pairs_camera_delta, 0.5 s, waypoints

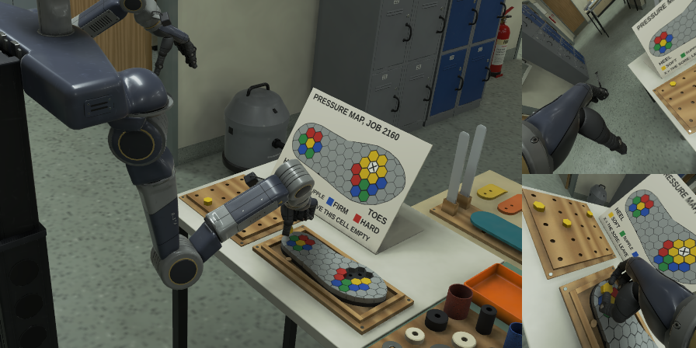R 69 136 1664, -8 87 49, 26 -46 85, 8, tips 18 30 107, 18 62 109, 7 45 63, -10 42 56, -22 41 51. L -231 -286 1850, -6 87 49, -76 28 -58, 96, tips 15 12 123, 21 -106 124, 4 -106 125, -13 -107 122, -28 -104 102. Base. Camera 1846, 6 -87 -49

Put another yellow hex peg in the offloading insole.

R: position x=+136 y=+56 z=-79 rotation rx=+0.0 ry=+3.6 rz=+3.3 grip=-8 thumb thumb_x=+0 thumb_y=+11 thumb_z=-6 index index_x=+3 index_y=-14 index_z=-7 middle middle_x=+0 middle_y=+0 middle_z=+0 ring ring_x=+0 ring_y=-1 ring_z=+1 little little_x=+0 little_y=+0 little_z=+0 | L: position x=+0 y=+0 z=+0 | base forward=+0 left=+0 turn_left=+0.0
